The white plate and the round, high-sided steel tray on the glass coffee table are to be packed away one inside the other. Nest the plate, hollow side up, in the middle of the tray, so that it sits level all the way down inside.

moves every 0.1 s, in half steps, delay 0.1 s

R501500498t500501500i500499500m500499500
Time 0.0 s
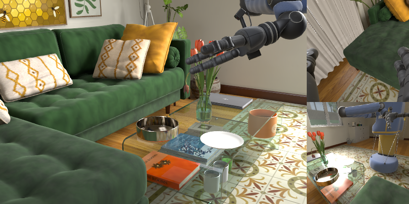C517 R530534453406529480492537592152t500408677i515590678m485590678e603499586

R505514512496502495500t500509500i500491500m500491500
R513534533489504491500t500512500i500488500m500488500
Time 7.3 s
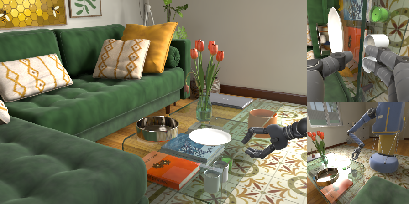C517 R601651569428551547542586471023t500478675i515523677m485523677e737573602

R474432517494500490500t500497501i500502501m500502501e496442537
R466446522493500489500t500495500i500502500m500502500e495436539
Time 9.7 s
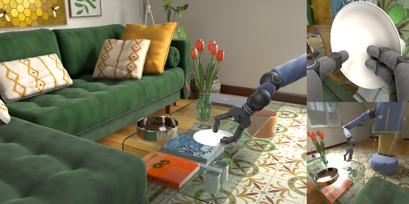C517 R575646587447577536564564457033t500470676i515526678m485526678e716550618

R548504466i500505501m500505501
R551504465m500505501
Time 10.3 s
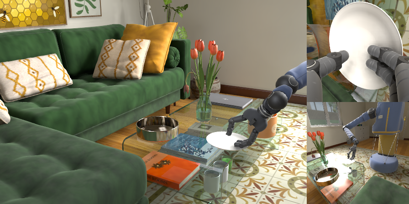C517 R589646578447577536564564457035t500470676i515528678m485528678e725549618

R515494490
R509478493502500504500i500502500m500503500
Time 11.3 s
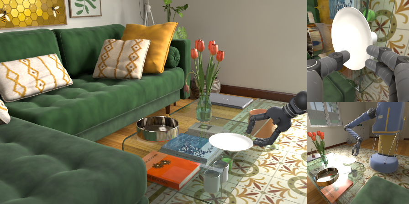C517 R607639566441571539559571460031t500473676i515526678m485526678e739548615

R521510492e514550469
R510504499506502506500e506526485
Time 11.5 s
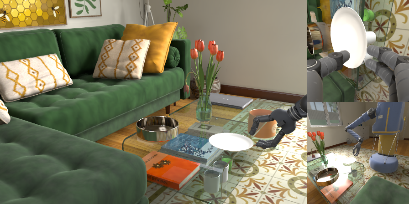C517 R610640564439569540557573462031t500472676i515526678m485527678e741554612

Re499512495
hold
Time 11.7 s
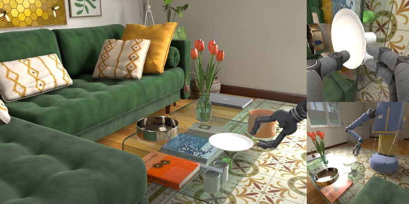C517 R610640564438567541556574463031t500472676i515526678m485527678e742556610

R499504497
R502514497504500505500
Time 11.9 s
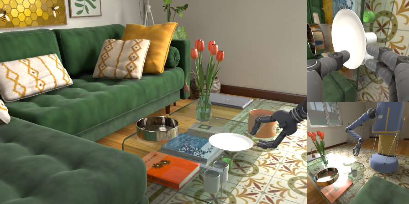C517 R610640564438567541556574463031t500472676i515526678m485527678e742557610

R505530496507500511500t500501500i500499500m500498500
R504542498511500516500t500502500m500499500
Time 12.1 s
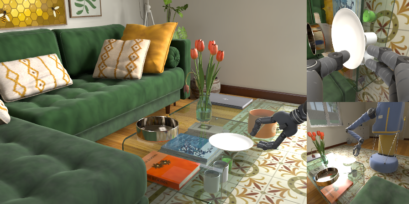C517 R610642564437565542554576464031t500472676i515526678m485527678e741559609

R497546501515500518500t500501500
R487542511513502517500t500501500m500499500
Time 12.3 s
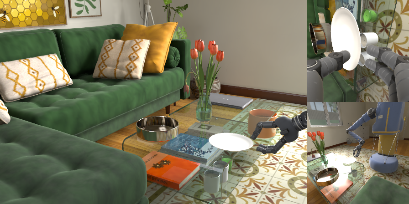C517 R610646564433559544549580467029t500474676i515526678m485525678e741564606

R476534516511502513500t500505498i500496499m500496499
R473524519507500509500t500499500i500501500m500501500
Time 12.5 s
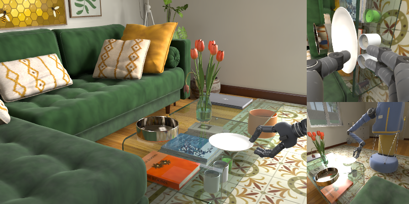C517 R608650566430554547544584470029t500474676i515526678m485525678e740570603

R473512514504500505500t500504499i500497499m500497499
R485506510t500499501i500500501m500500501
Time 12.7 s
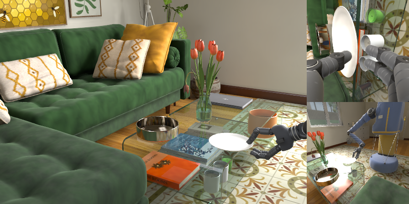C517 R605652568428551548542586472026t500476676i515524677m485524677e739572602

R495502501t500501500i500499500m500499500
Rt500506498i500495499m500495499
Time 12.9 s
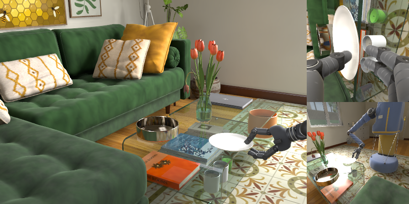C517 R604653568428550548542586472025t500476676i515524677m485523677e738573602

Rt500502501i500496501m500496501
Rt500502501i500497501m500497501
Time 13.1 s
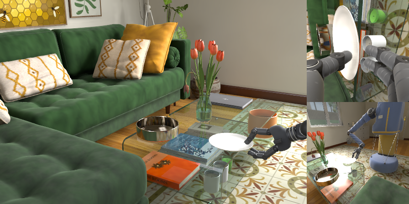C517 R604653568428550548542586472020t500479675i515522677m485522677e738573602

Rt500501502i500497501m500497501
Rt500504501i500495500m500495500
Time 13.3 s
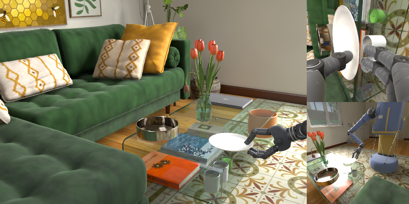C517 R604653568428550548542586472019t500479676i515520678m485520678e738573602

Rt500505500i500495500m500495500
Rt500505500i500495500m500495500
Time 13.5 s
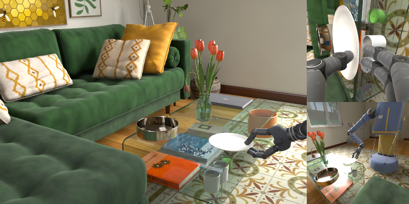C517 R604653568428550548542586472014t500481677i515518678m485517678e738573602

Rt500506500i500495500m500495500
Rt500505500i500495500m500495500
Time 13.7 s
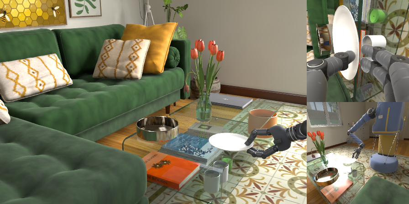C517 R604653568428550548542586472008t500484677i515515678m485515678e738573602

Rt500505500i500495500m500495500
Rt500505500i500495500m500494500
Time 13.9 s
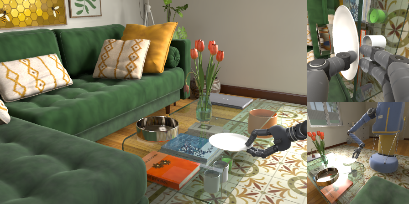C517 R604653568428550548542586472002t500488677i515512678m485512678e738573602

Rt500502499i500498499m500498499
Rt500509495i500493496m500492496
Rt500517491i500487494m500487493
Rt500520490i500485493m500484493
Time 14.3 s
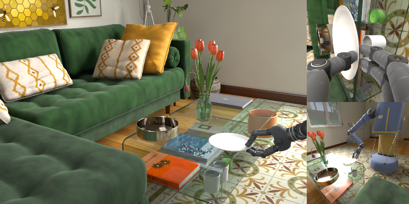C517 R604653568428550548542586472000t500490676i515510678m485510678e738573602

Rm500485493
R500484500
R500466500
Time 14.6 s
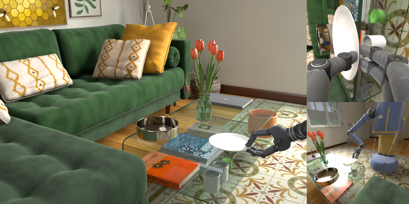C517 R604653568428550548542586472000t500490676i515510678m485510678e738573602

R500450500e505478515
R499444497e504478514
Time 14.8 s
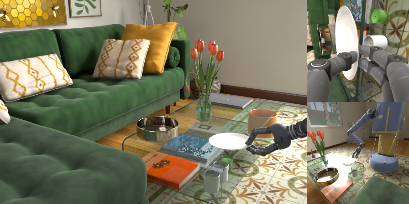C517 R604650569428551548542586472000t500490676i515510678m485510678e738571602

R497440498e506478513
R496438500501500503500e507478511
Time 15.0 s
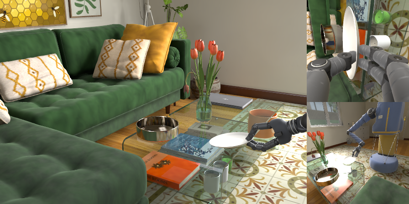C517 R604644568428551548542586472000t500490676i515510677m485510678e738569604

R494432503e504476514
R488428505
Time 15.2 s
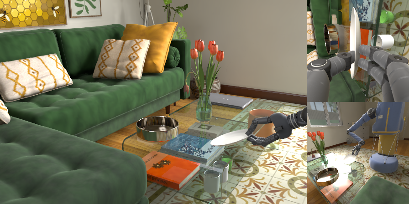C517 R603638568428551548542586472000t500489677i515510677m485510678e739567605

R472422511
R455420517
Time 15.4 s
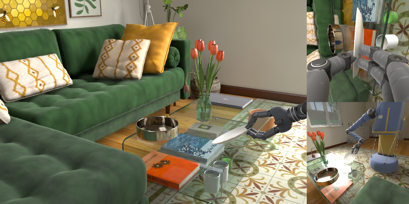C517 R603630569428551548542586472000t500488677i515510677m485510677e739565607

R439428524
R426440531
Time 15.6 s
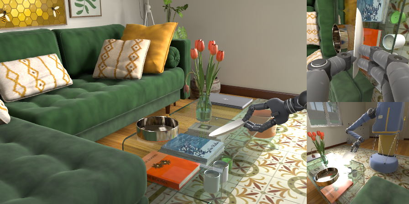C517 R598622571428551548542586472000t500488677i515510677m485510677e737562609

R416454536e462452533
R411464536e459450534
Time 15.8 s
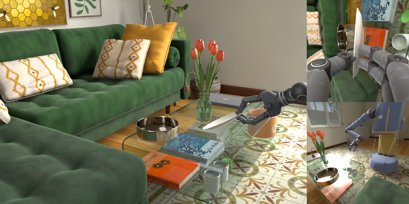C517 R590615574428551548542586472000t500488677i515510677m485510677e733559611

R408474538
R407480540
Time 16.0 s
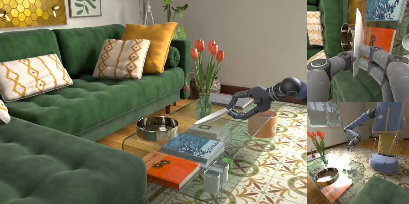C517 R581612578428550548542586472000t500488677i515510677m485510677e728555614

R408488538
R408492538t500521489i500487495m500486495
